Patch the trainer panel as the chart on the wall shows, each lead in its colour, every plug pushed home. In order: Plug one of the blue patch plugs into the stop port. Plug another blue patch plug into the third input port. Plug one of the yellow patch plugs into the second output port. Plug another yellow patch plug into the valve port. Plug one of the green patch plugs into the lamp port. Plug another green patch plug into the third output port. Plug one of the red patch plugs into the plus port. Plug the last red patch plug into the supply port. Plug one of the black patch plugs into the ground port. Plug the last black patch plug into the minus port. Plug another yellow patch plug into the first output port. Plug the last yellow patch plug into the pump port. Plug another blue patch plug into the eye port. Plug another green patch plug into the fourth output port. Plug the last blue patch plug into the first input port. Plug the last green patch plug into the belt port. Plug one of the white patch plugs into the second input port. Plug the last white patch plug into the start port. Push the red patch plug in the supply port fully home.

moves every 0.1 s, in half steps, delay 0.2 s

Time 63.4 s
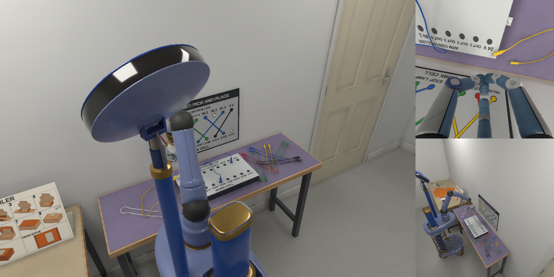C535 R441739547496596526400498491000t500493644i507504645m492504644e465632467

R584542520485516559500i503502502
R572558518484516557500t500496502m498502502
R559574515485514555500
R538586510488510542500
R521586505491506527500
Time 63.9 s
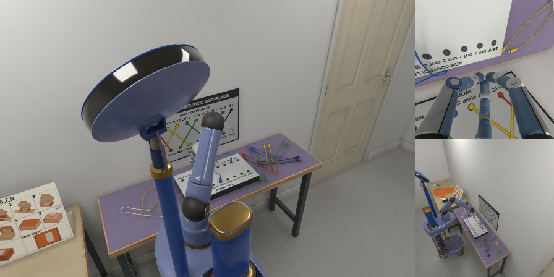C535 R464749553450585518416447513006t500489647i510505647m490506647e495641478

R504566500
R502544499
R499522498500500500500
hold
hold
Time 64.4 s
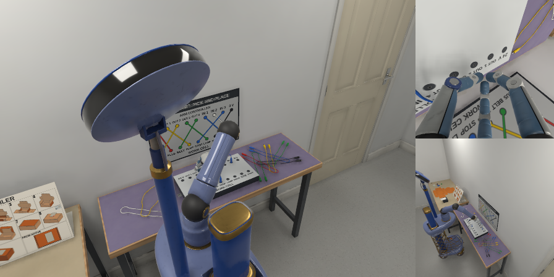C535 R468766554437576516426435519007t500488647i510505647m490506647e511659487

hold
hold
R497464499502498499500t500498500i503502500m498501500
R493430499504496494500t500492500i507504500m493504500
R483424493511490477500t500491500i508505500m492505500
R472438489515484459500
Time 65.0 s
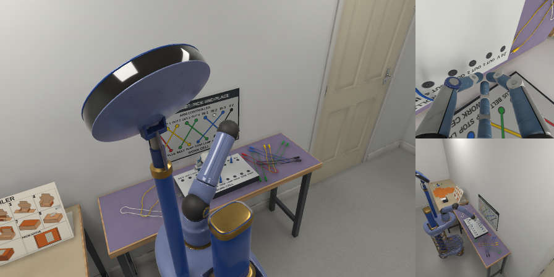C535 R468764554437576516426435518008t500488647i510506647m489506647e510657487

R463454489512478449500
R458466488507474447500
R453474486504470449500
R446480482500466451500
R438486479495462453500
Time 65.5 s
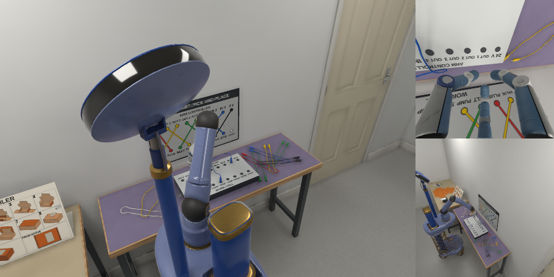C535 R460749550467593516406467497026t500479647i518511647m482511647e489640478

R431490479491456460500
R424496473492450470500
R419502469496446479500
R418508470506446486500
R420512471517448489500
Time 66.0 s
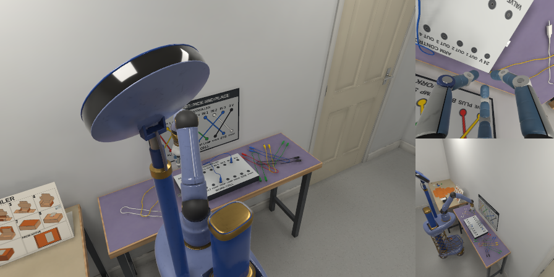C535 R444746544496600506409498460026t500479647i518511647m481511647e469637477

R430518472528454488500
R440522474537458484500
R449526479540464478500
R455530482542468472500
R462536488542472468500
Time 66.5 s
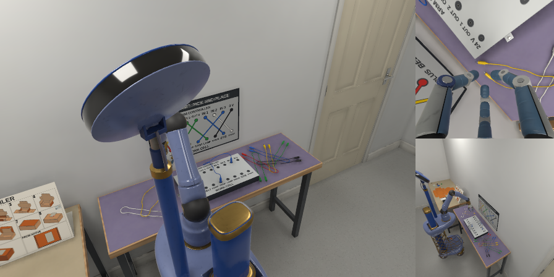C535 R426751537503596528435523427026t500479647i518511647m481511647e457635471

R469544491541476466500
R474554497539480462500
R479564504538484461500
R487570511529488468500
R496570513517494480500
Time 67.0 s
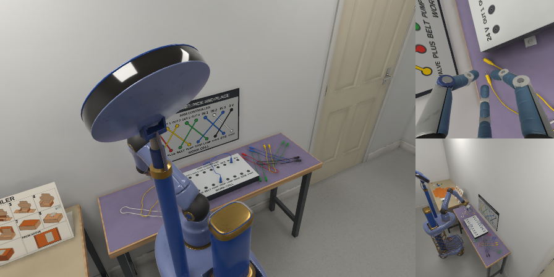C535 R418761536517580558462559429026t500479647i518511647m481511647e425643458

R502558513509498491500
R504542509
R503522505
hold
hold
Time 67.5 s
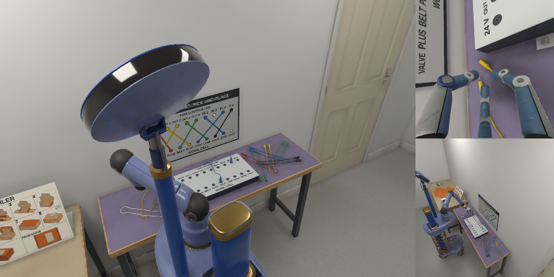C535 R417777538525567569477574436026t500479647i518511647m481511647e405664454

hold
hold
R510506524
R519514546
R521526555498500501500
R517534543
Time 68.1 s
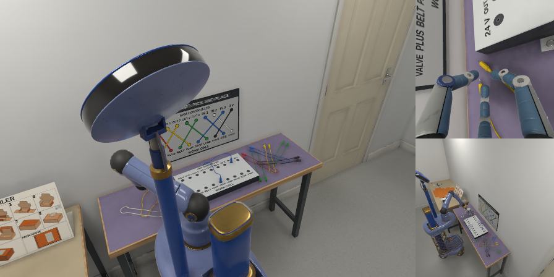C535 R418778542525567569477574437026t500479647i518511647m481511647e404666455

R511532526
R504526513
R501516506
hold
hold
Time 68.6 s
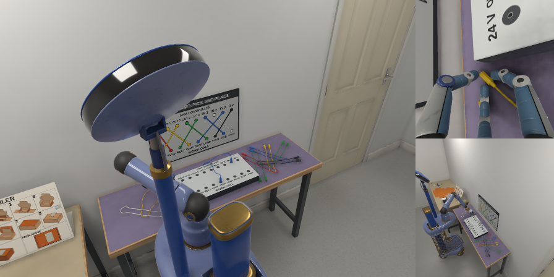C535 R421786550525568569477573436025t500479647i518509646m482509646e403674463

hold
Ri501503501m499503501
Ri501504501m499504501
hold
Ri501505501m498505501
Rt500503500i498502501m501502501
R500504504t500505500i496500501m503500501
R498506505t500505500
R498508505t500505500i495499500m504499500
Rt500505500i495499500m504499500
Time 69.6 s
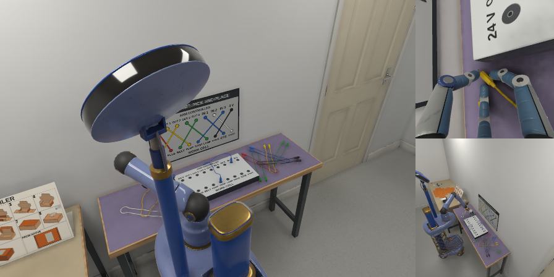C535 R421786550525568569477573436022t500481647i518508646m483508646e403674464

R501506502i495500500m504500501
Rt500501500i498502500m500502501
Rt500503498i495500498m504501498
R501502502t500505497i492499496m507499496
R501494502
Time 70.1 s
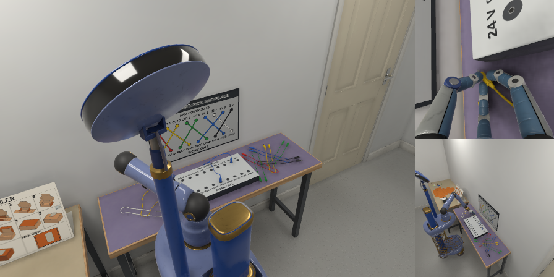C535 R421786550525568569477573436011t500488647i513504646m487504646e403675464

R500484500i492499497
R500470500m507498497
R500460500t500501500i492498497
R500444500
R502436499
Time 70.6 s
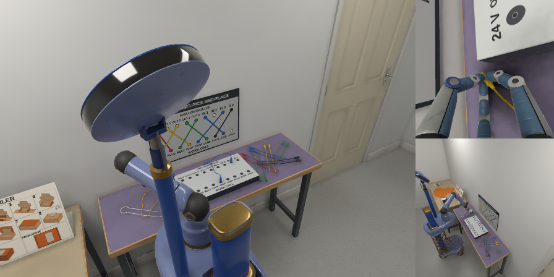C535 R421783551525568569477573436007t500491644i512504646m488505645e404673463

R502456499
Rm508498497
hold
hold
hold
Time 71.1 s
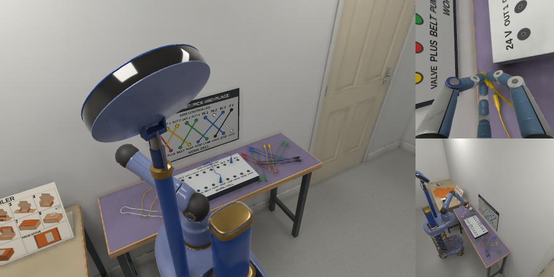C535 R421772551525568569477573436007t500491645i512504646m488505645e408663461

R503460501
R503420501499500503500i492498496
R512390501496506513500
R521382503489512528500
R533398504482520540500
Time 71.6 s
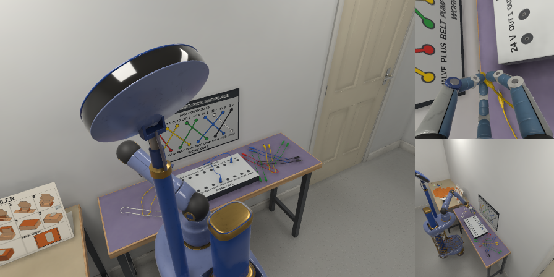C535 R421764551524568569476573436007t500491645i512504646m488505646e413656460

R540422504477524547500
R544446507473528549500m508499496
R549460509472530547500
R555474508473532545500m509499496
R561484505472534543500
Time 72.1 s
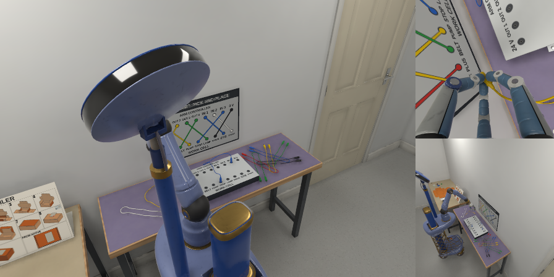C535 R429742551509584554443549434007t500491645i512504646m488505646e447634463

R564492506474538542500
R565498505476540541500
R565506505479542542500i491499496
R568514506479542542500
R568520506479542542500
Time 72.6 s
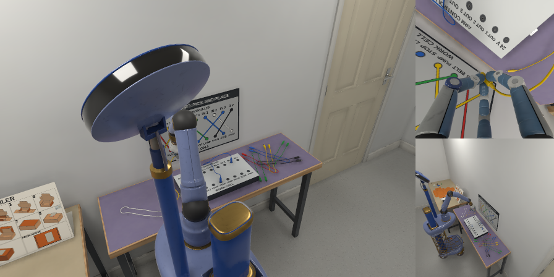C535 R444738552490593534413508451007t500491645i512504646m488505645e469632468

R565526505478540545500t500500501
R557532503478536545500
R551540504478534545500
R544554503473532545500t500500499m508498496
R538566504472528543500
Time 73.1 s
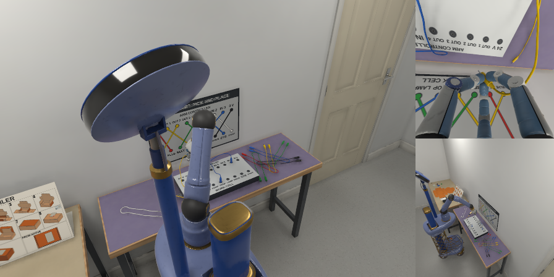C535 R458742553467591525406470484007t500491645i512504646m488505645e488637474

R526578503477520534500
R516584501483514524500
R508568498i491500496
R504546498497502504500
R499520498
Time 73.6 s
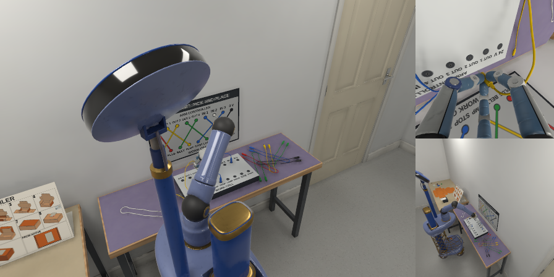C535 R467761554441579516423439518007t500491645i512504646m488505645e507654486

R500506500
hold
hold
hold
R503506501496500504500
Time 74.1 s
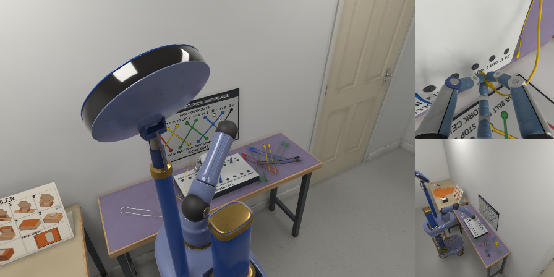C535 R468767554439578515424438519007t500491645i512504646m488505645e509658488

R504512500490500507500
R503514501492500506500
R500510500
R500508500
R500506500
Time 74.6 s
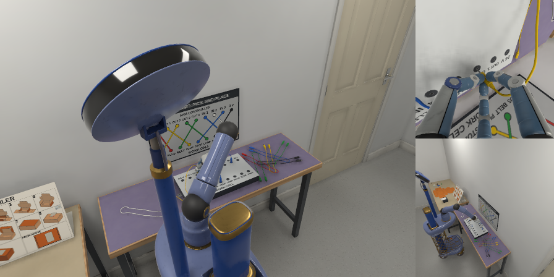C535 R468769554437577512426436522007t500491645i512505646m488505645e510662490

R500506500e494502505
R500506500
hold
Ri491499496
hold
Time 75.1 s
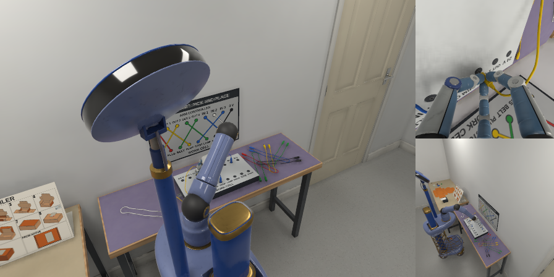C535 R468770554437576512427436522007t500491645i512505645m488505645e510663491

hold
hold
R500504500t500502500i488497494m512496494
R500506500t500503499i487496493m513495493
R500508500
R500508500m513495493
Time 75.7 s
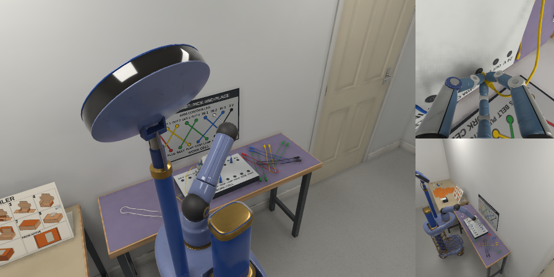C535 R468771554437576512427436522006t500492645i511505645m488505645e510663491

R498506501
hold
Rt500501500
hold
Ri490497495m510497495
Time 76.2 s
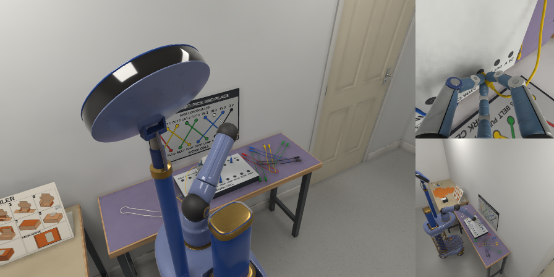C535 R468772554437576512427436522006t500492645i511505645m488505645e510664492

Ri497499499m503499499
Rt500499500i501500500m499500500
Rt500498500i501501500m499501500
Rt500497500i501501500m499501500
Rt500497500i502501500m498501500
Rt500496500i503502500m496502500
